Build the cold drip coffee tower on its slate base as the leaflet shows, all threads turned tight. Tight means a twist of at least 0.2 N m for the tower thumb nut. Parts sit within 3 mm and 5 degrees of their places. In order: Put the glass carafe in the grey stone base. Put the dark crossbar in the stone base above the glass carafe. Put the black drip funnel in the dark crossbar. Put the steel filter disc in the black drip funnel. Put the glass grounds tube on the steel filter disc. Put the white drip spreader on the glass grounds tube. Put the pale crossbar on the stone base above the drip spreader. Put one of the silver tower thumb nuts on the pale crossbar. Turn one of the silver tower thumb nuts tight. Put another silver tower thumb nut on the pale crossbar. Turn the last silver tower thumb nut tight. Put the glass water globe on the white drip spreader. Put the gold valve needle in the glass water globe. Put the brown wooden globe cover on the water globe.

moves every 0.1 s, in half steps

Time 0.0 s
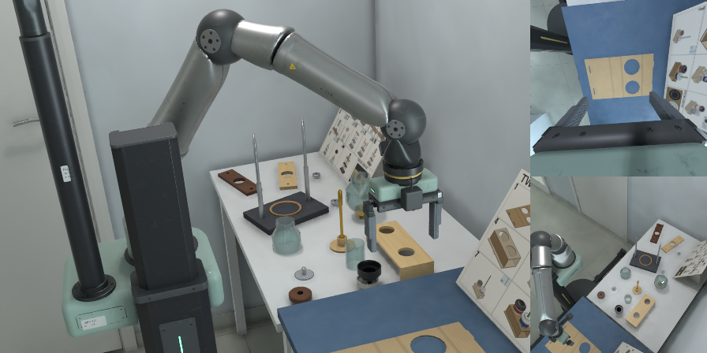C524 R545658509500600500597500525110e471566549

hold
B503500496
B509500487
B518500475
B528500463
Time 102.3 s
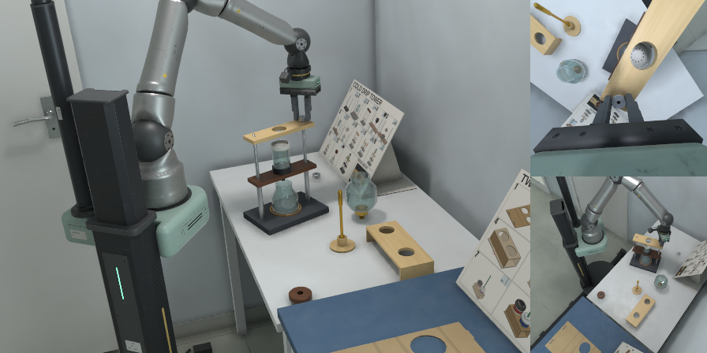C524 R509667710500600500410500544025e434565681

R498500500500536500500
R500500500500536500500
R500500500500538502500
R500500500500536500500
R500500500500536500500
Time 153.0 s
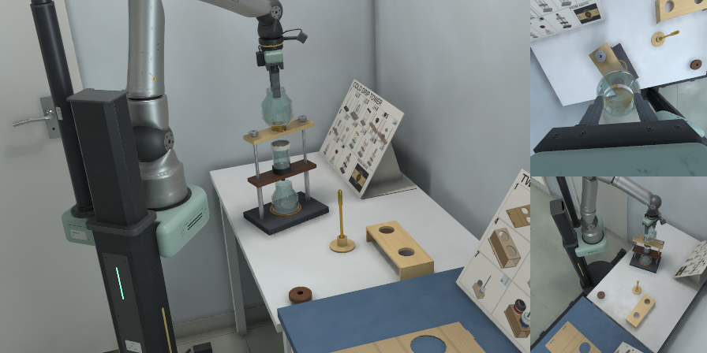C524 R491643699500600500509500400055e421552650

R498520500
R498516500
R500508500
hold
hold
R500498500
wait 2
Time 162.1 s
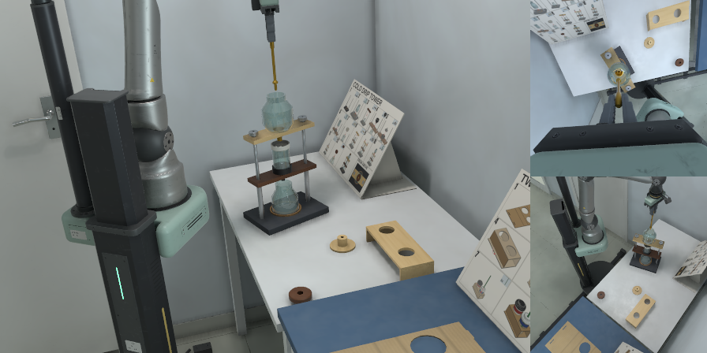C524 R491604699500600500509500400011e419551644

R500512500
R500526500
R498546500
R498564500
R500572500
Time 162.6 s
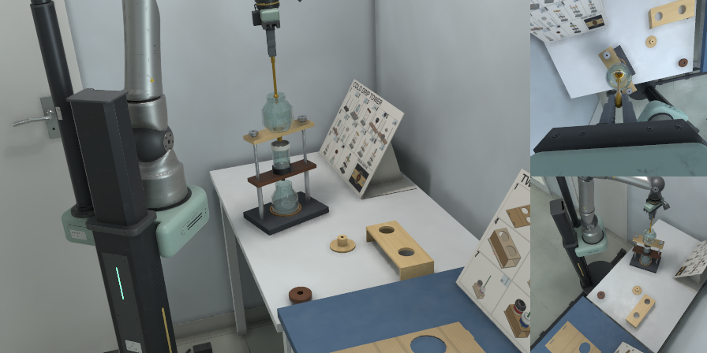C524 R491616699500600500509500400011e419551643

R500574500
R500574500
R500570500
R500556500
R500540500
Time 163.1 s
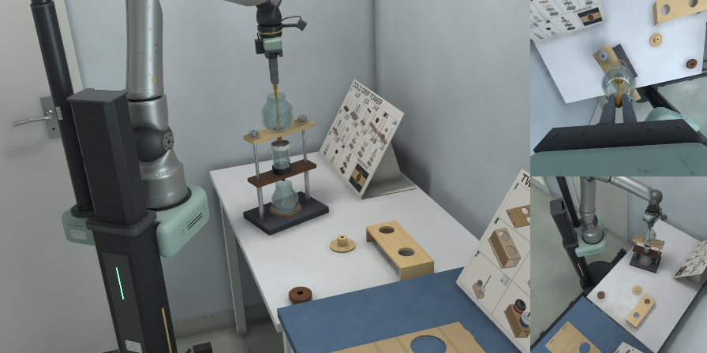C524 R491634699500600500509500400011e420551647

R500532500
R500528500
R500524500
R500520500
R500510500
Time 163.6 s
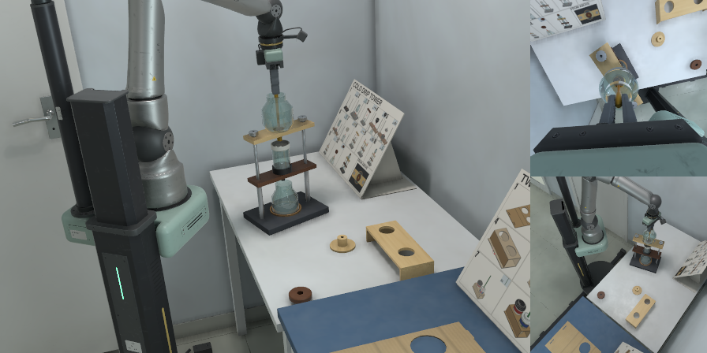C524 R491641699500600500509500400011e421551649

hold
hold
R500502500500500500510
hold
hold
hold
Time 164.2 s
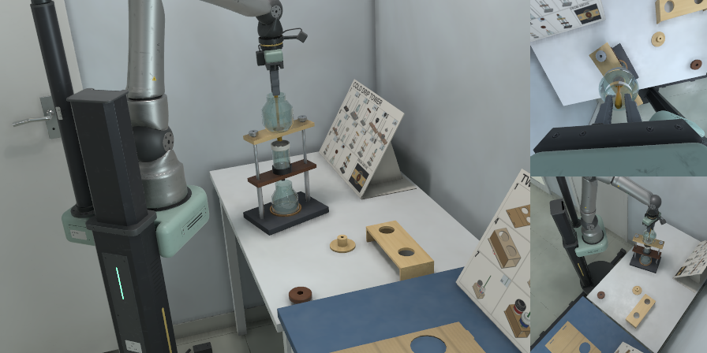C524 R491641699500600500509500400021e421551649

hold
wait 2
R500484500
R500464500
R498438496
R501426488
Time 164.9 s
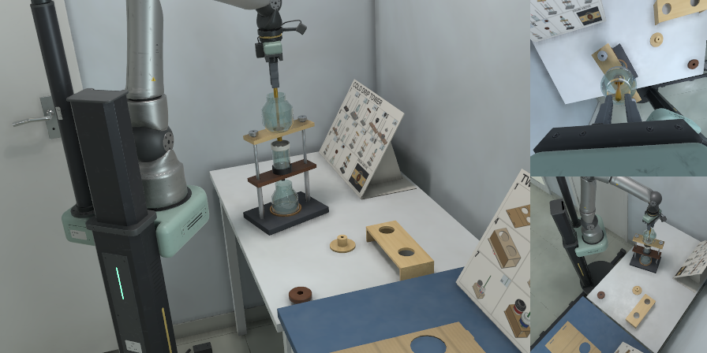C524 R491634698500600501509500400021e420551646

R503470460
R506528432500500502500
R504560422
R504568424498500502500
R504570426498500502500
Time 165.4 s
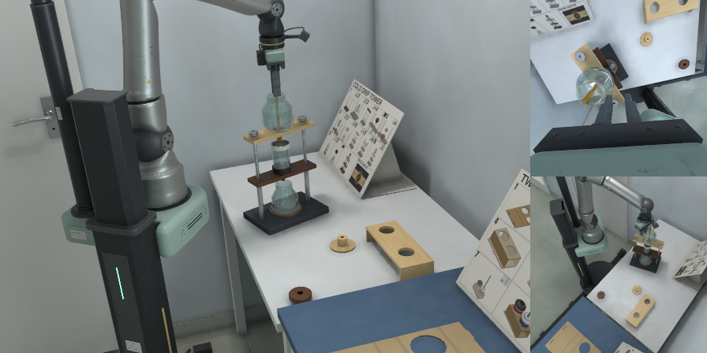C524 R491639682499600500510500400021e418550639

R506572424500500502500
R504570424500500502500
R504570426
R504570426500500502500
R504572424500500502540
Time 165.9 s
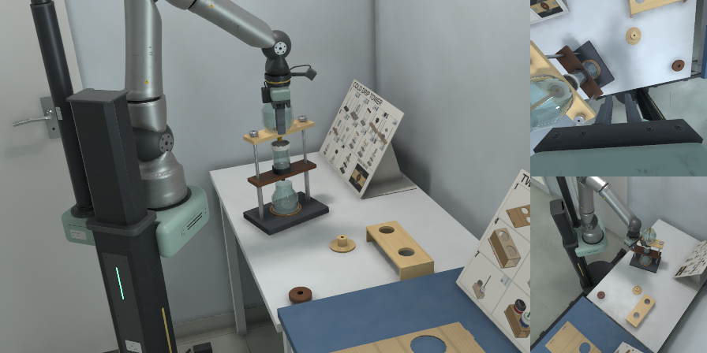C524 R492659661497600500510501400021e422551641

R506570424498500502540
R506570426498500502540
R506570426500500500528
R504570424500502500500
R504570424e572526530
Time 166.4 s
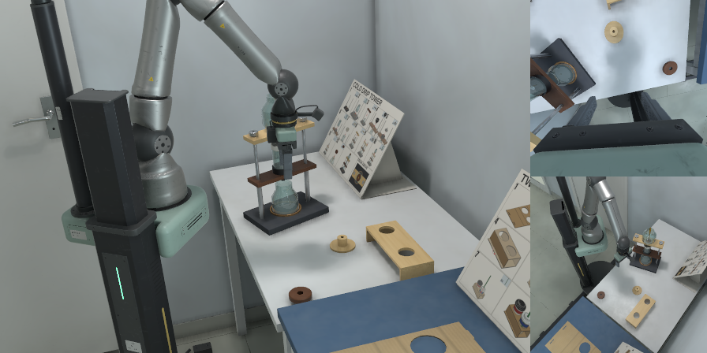C524 R494679640495600500509501400081e436554649

R506570426498500502500e581530521
R504570426e584534501
R504570424e586538485
R504570426500500502500
R506570426
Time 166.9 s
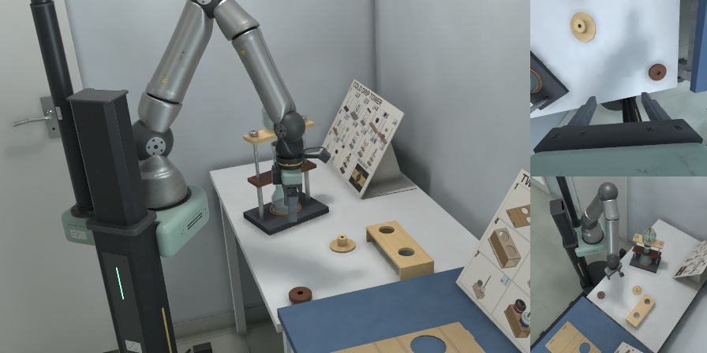C524 R495699619493600500509500400081e459564648

R506570424
R504570424500500500500
R504570426500500502500
R504570426
R504568428
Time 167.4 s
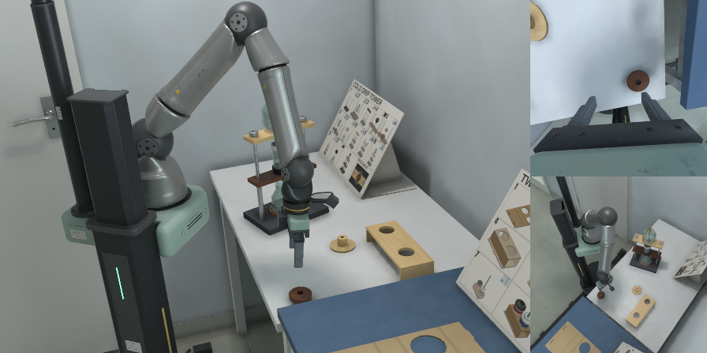C524 R496719598492600500509500400081e479579630

R504564432
R504550456498500500500
R502534480
R500518494
R500506498500500500500
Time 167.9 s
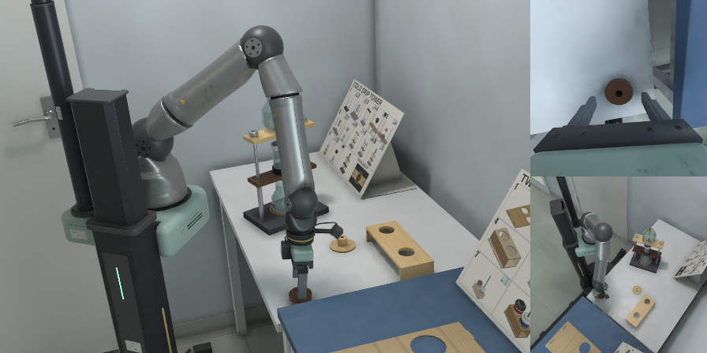C524 R496732588491600499509500400081e486589618

hold
hold
R500510500
R500522500
R500528500
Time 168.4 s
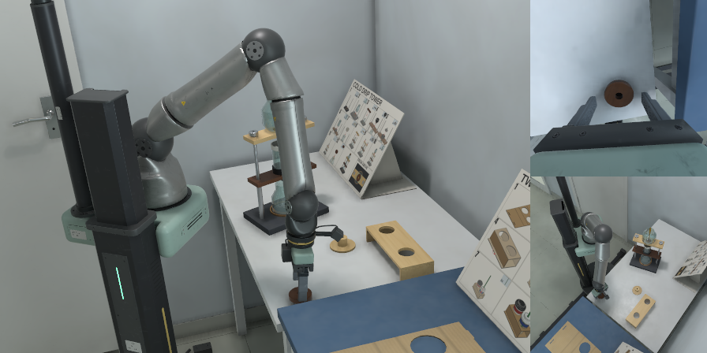C524 R496734588491600499509500400081e487591617

R500526500
R500516500
hold
hold
R500500500500500500463
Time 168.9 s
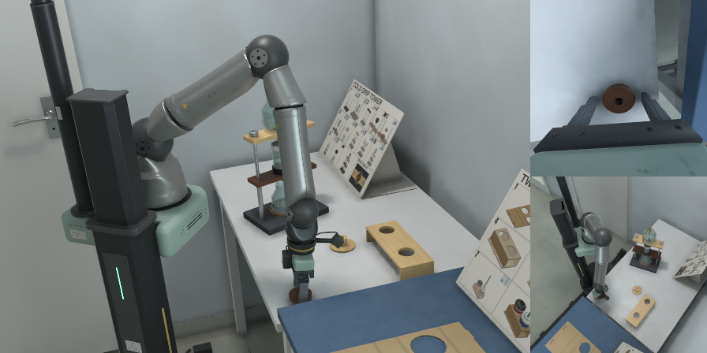C524 R496738588491600499509500400081e488594615

hold
hold
hold
hold
hold
R500484500
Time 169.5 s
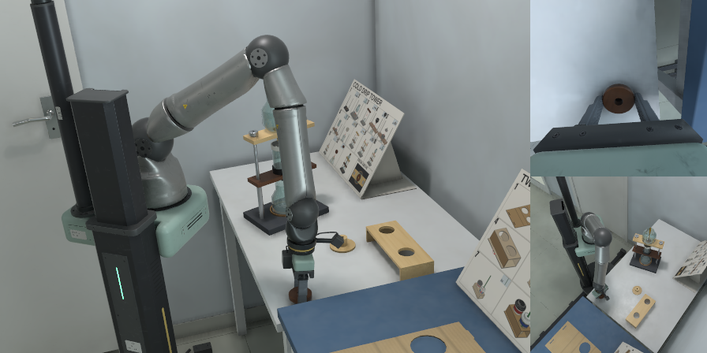C524 R496737588491600499509500400056e488594615

R500466506
R498448530
R498436554
R496428568
R494426574
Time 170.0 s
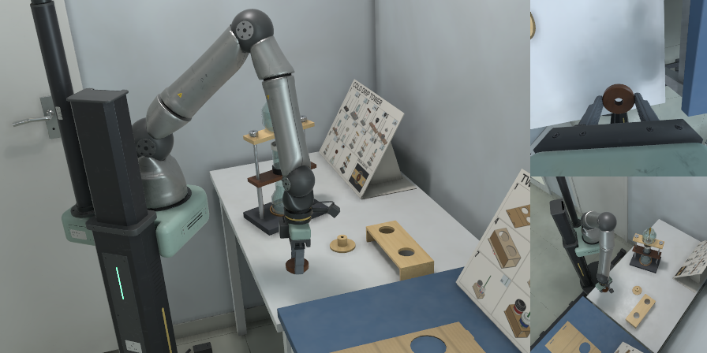C524 R496721600492600499509500400056e481581629

R494424576
R494424574
R496422574e428450574
R496424576e420454566
R496424576
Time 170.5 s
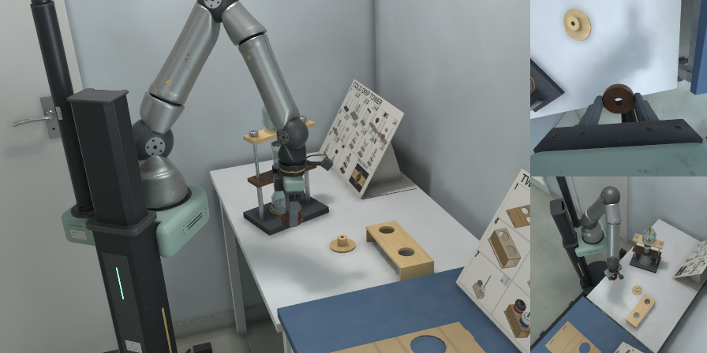C524 R495699621492600499509500400056e461566649

R496424574
R496422574
R496422574
R496424576
R496424576
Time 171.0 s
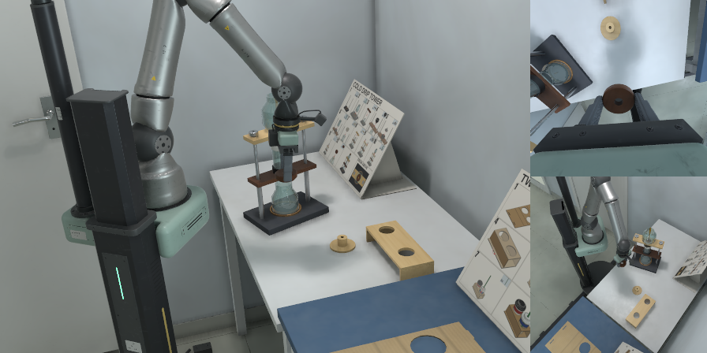C524 R493677642492600499509500400056e437555653

R498422574
R496422574
R496424576
R496424574
R496424574
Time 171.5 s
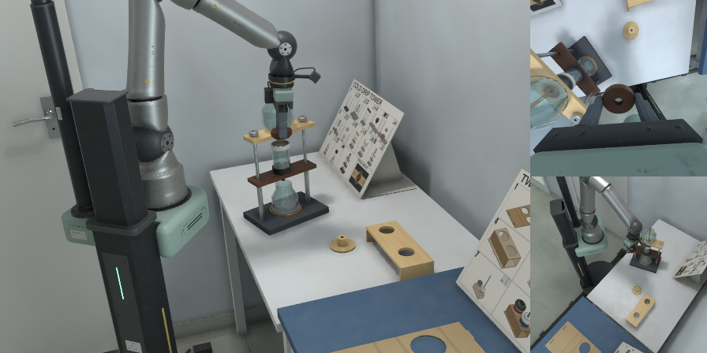C524 R493655663492600499509499400056e423551644

R496422576
R496422576
R496424576
R496424576
R494424576
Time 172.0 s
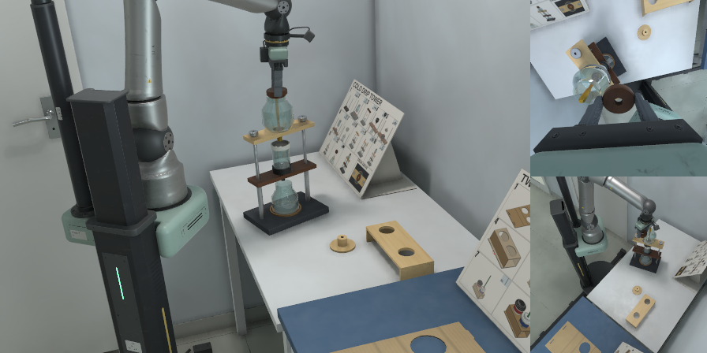C524 R491634684492600499509499400056e420551642

R496426574
R496436570
R497472556
R497512536
R501532518
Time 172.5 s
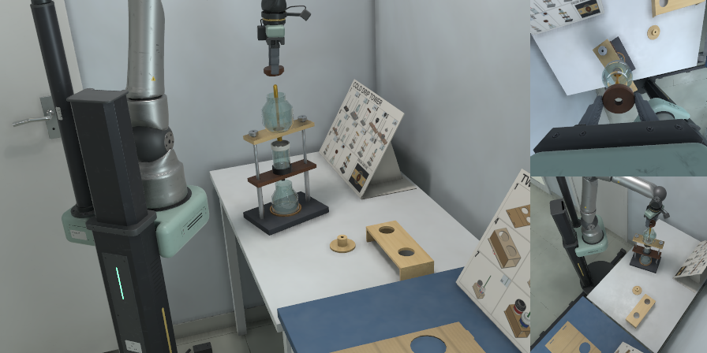C524 R491626699491600499509500400056e421552649

R500534506
R500522500
hold
hold
R500510500
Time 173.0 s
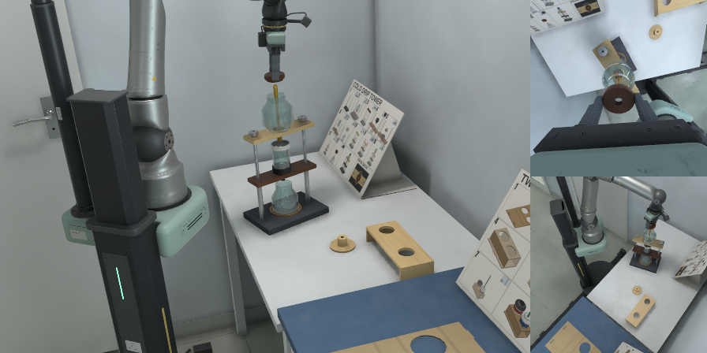C524 R491630699491600499509500400056e422552651

R500520498
R500522498
R500522500
R500524502
R498524500
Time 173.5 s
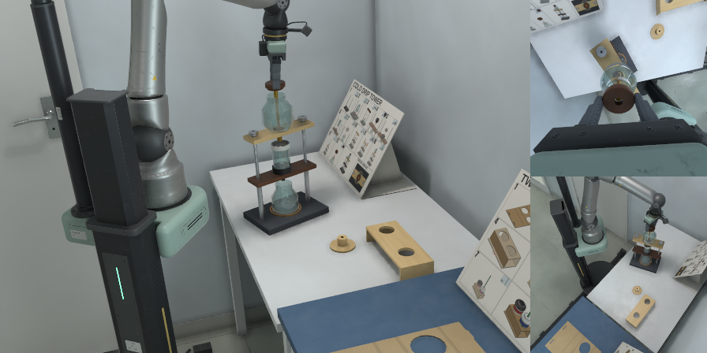C524 R491636699491600499509500400056e423552652

R500524500
R500524500
R500522500
R500516500
R500508500
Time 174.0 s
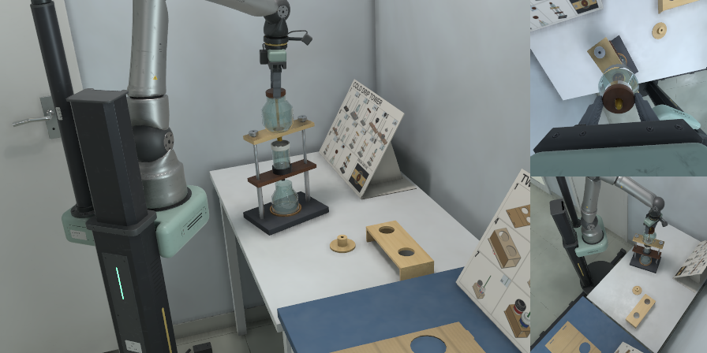C524 R491642699491600499509500400056e423553654

hold
hold
R500502500500500500513
hold
hold
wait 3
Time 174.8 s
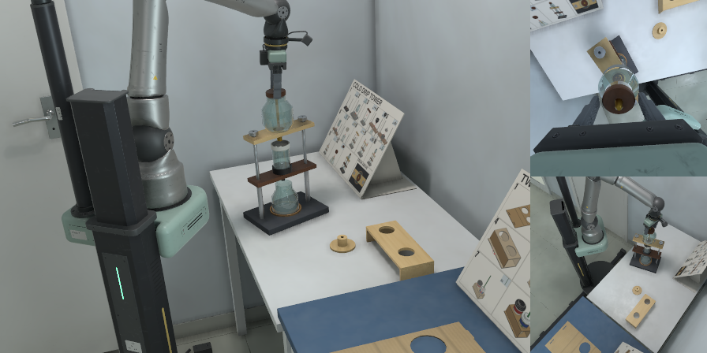C524 R491642699491600499509500400069e423553654

R500484500
R498466500
R492454497
R482450499500500500540
R450464496
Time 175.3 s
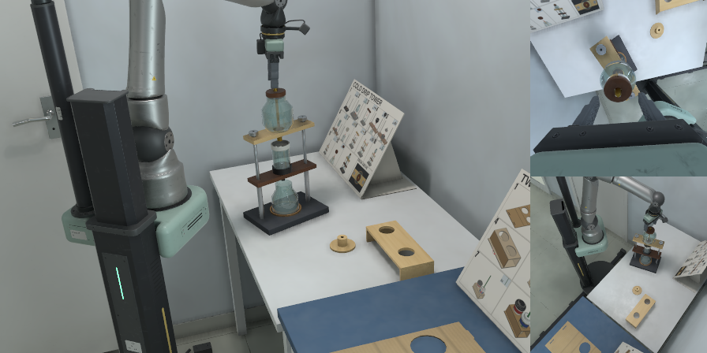C524 R489633699491600499509500400083e421552650

R418484491
R405496488
R406500490
R428500492
R456500494
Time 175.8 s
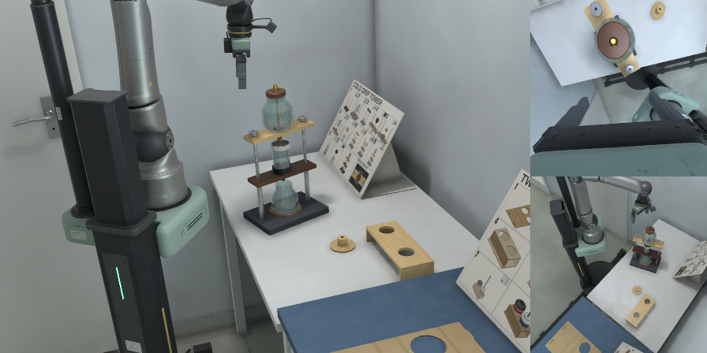C524 R466631696492600499509500400109e414550630

R480500498
hold
hold
hold
hold
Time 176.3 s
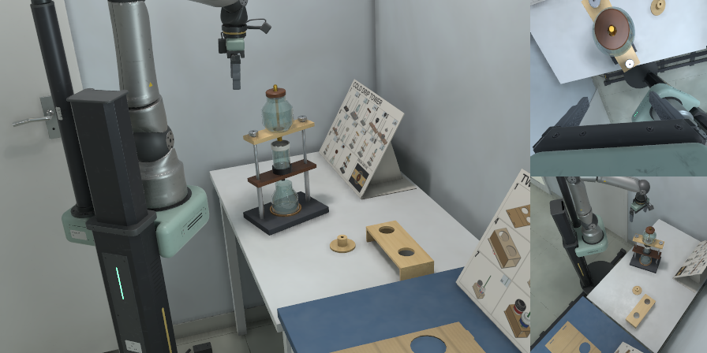C524 R463631696491600499509500400109e413550628

hold
hold
hold
hold
hold
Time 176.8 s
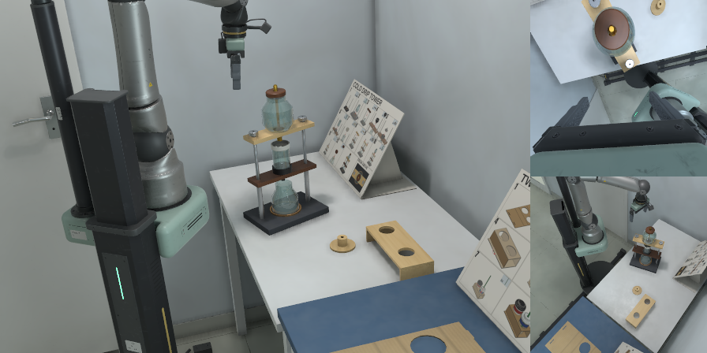C524 R463631696491600499509500400109e413550628

hold
hold
hold
hold
hold
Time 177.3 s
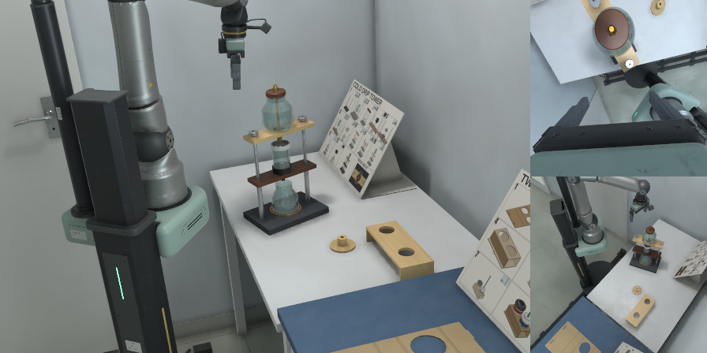C524 R463631696491600499509500400109e413550628

done
